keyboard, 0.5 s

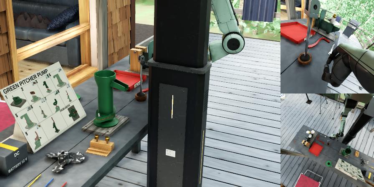R 103 902 2214, -19 98 11, 42 -2 91, 5, tips 22 38 129, 24 70 130, 8 53 78, -13 51 69. Base. Camera 1761, 0 38 92, 100 -1 0

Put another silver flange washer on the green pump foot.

> a42 r3 s18 q21 x5
